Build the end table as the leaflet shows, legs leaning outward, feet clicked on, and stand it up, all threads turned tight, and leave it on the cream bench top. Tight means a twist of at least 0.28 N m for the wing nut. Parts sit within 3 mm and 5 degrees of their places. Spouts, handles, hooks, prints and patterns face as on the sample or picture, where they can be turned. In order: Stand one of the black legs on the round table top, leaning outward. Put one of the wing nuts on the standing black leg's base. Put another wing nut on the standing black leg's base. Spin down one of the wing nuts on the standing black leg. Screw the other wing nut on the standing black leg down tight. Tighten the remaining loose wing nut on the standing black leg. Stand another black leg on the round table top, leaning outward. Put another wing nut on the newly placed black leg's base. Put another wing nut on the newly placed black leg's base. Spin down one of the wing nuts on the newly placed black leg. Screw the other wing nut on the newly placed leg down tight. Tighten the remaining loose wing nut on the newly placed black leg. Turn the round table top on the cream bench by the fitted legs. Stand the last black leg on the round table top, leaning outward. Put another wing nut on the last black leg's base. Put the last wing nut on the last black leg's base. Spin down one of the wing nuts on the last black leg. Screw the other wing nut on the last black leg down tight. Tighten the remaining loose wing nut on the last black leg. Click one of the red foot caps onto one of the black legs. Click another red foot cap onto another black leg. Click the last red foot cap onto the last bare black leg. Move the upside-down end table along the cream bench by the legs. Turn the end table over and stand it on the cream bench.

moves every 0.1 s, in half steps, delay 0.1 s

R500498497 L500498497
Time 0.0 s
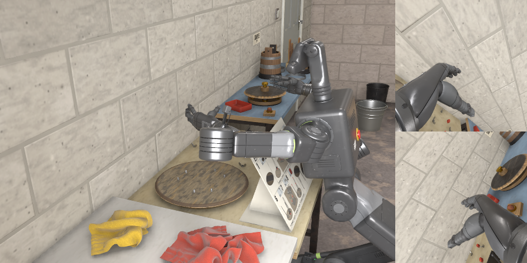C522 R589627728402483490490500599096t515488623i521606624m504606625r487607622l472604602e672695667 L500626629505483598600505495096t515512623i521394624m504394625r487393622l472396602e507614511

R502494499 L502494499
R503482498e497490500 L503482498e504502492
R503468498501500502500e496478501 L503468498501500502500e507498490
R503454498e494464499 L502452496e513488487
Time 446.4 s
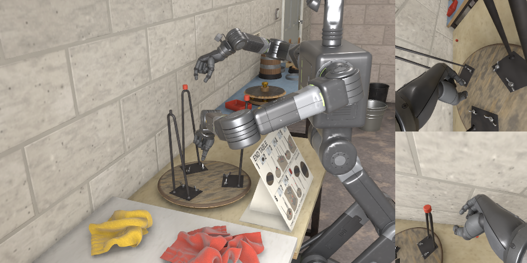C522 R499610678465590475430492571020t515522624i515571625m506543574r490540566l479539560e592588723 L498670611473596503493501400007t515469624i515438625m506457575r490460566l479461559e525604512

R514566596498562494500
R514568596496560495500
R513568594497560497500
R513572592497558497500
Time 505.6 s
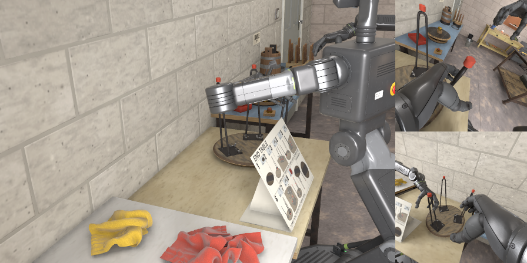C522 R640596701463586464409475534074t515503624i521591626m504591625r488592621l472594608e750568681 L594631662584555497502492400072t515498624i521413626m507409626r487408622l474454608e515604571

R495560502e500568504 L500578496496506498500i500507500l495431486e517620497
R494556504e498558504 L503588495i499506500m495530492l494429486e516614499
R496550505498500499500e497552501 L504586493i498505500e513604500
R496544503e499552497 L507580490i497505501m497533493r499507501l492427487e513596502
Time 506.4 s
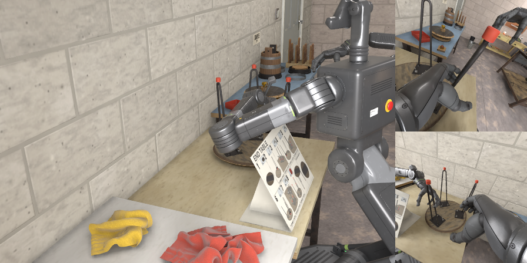C522 R639614701463586464409475534074t515503624i521591626m504591625r488592621l472594608e750589681 L592648663583556501505496400078t515498624i523405625m499405624r489416622l480457606e518638570

Li496514500m503533495l487428488
R500498500502500501500 L518528491490512497500i496515500l486428488
Li496517500m504534495l486429487
Li496518501l487432489
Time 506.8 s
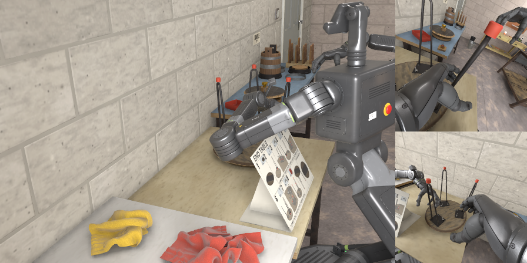C522 R639614701463586465409475534074t515503624i521591626m504591625r488592621l472594608e750590681 L592648663583556502505496400079t515498624i522403625m498404624r487410621l479456608e519640570

R500500504 Li496520501m505534496l485432489 E501498
Li496521501 E511481
Li496521501m505534496 E528454
Li496522500m505534496 E544427
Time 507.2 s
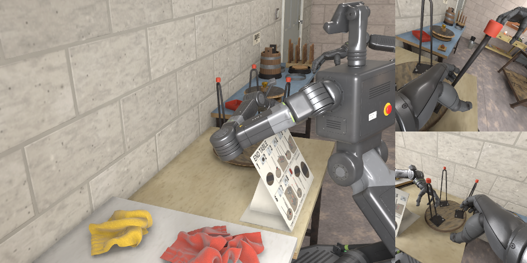C522 R640614701463586465409475534074t515503624i521591626m504591625r488592621l472594608e750590681 L592648663583556502505496400079t515498624i522403625m499404624r487410621l480456607e519640570

Li496523500 E550418
Li496524500m505534496 E540433
Li495525500m506533496l485432489
Li495526500l485431489
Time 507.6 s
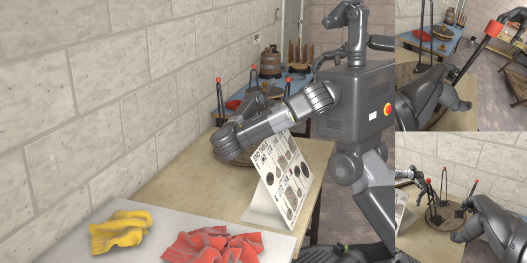C522 R640614701463586465409475534074t515503624i521591626m504591625r488592621l472594608e750590681 L592648663583556502505495400078t515498624i522404625m500404624r487409621l480457607e519640570

Li495527500l485431490
hold
Li496528499m504532497
Li496529499
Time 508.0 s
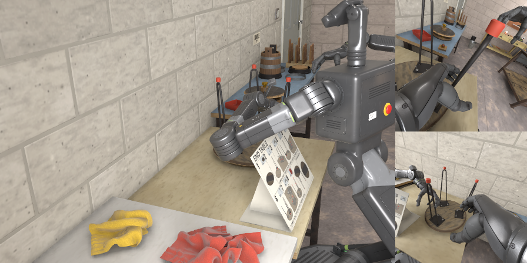C522 R639614701463586465409475534074t515503624i521591626m504591625r488592621l472594608e750590681 L592648663583556501505495400078t515498624i522404625m501404624r488409621l480457607e519640570

Li496530499m505532497
L515520494
L508510499491512495500i496531499
L499500507i495532498m505532497
L487490515493512496500i496532498
L474482525i496532498l488430490
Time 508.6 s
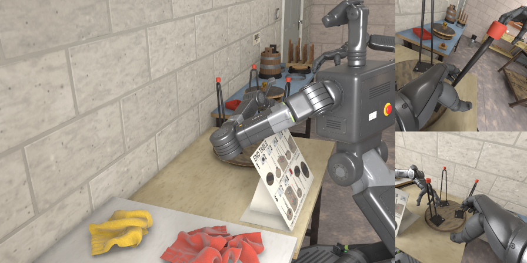C522 R640614701463586465410475534074t515503624i521591626m504591625r488592621l472594608e750590681 L592648664583555500506491401076t515498624i521407625m502406624r488409621l477458607e518639572

L468480530l491431489
L471480523i500514498m501495502l502486494
L461474512i501489501m499482503l506511506
L457468506i502476502m499481503l505514508
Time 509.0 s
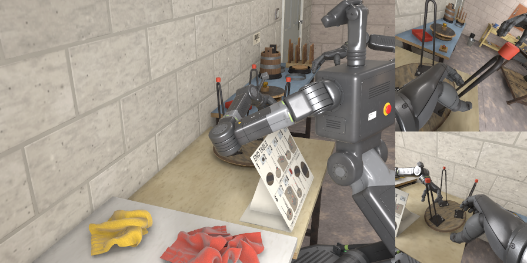C522 R640614701463586465410475534074t515503624i521591626m504591625r488592621l472594608e750590681 L584642669584555495501491400054t515498624i518433624m507424625r488409621l470398603e517637576

L453468503i503477501m497485500
L455466502i502486500m498491500
L455466502l500501501
L459468500
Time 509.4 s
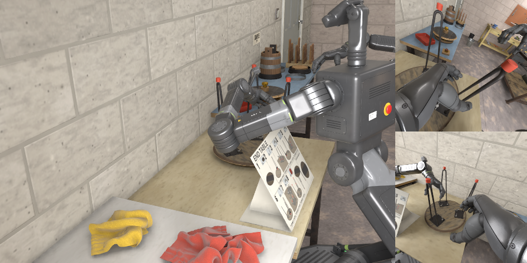C522 R640614701463586465410475534074t515503624i521591626m504591625r488592621l472594608e750590681 L576636670584555495500490400073t515498624i521410625m504409625r488409621l472406607e516634576

L466474501
L476482501
hold
hold
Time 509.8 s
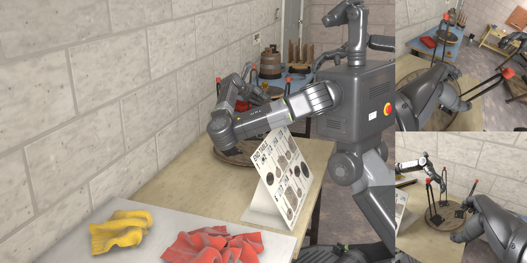C522 R640614701463586465410475534074t515503624i521591626m504591625r488592621l472594608e750590681 L571632670584554495500490400074t515498624i521409625m504409625r488409621l473408608e515632576

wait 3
L498500499
hold
L496502499
hold
L498500499
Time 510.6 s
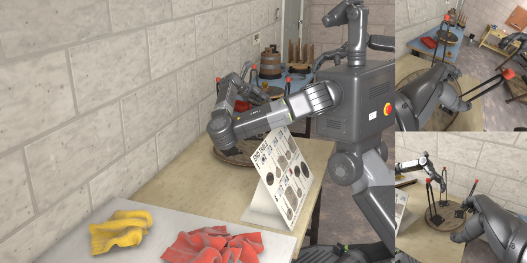C522 R640614701463586465410475534074t515503624i521591626m504591625r488592621l472594608e750590681 L571632670584555495500490400074t515498624i521409625m504409625r488409621l473408608e516632576

hold
R497500500 L498496499
R485504509494506501500 L487480500502494504500
R471512520489514504500 L473460498504486508500
R453518532484522507500 L459438500508478512500
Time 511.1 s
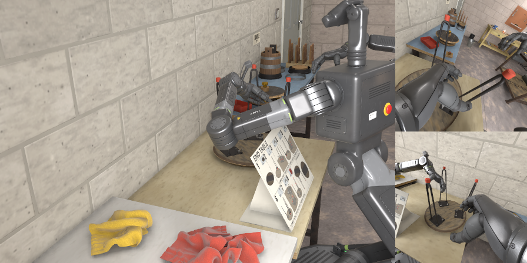C522 R638614702462585464410475537074t515503624i521591626m504591625r488592621l472594608e749591683 L569630670583556497503491400074t515498624i521409625m504409625r488409621l473408608e515630575

R443524541480526509500 L449426499509472515500
R435526545477530509500 L443416500510470516500
R432528548477532509500 L440410500509468518500
R431528547476534511500 L440408500510466519500e488440483
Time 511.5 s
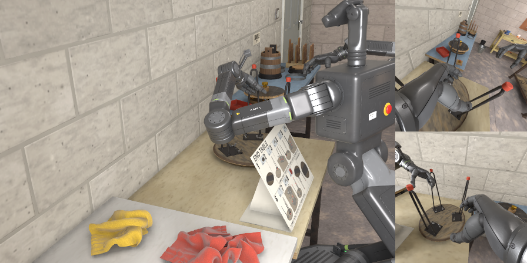C522 R627619710451577460420477555074t515503624i521591626m504591625r488592621l472594608e743596693 L560617671576563515521497402074t515498624i521409625m504409625r488409621l473408608e512621571

R432528548476534511500 L442408499510466519500e490442484
R432528548476534511500 L442408499510466519500e492446488
R430528548476534511500 L443408500512468517500e495450496
R430528548477534509500 L446414500510470516500
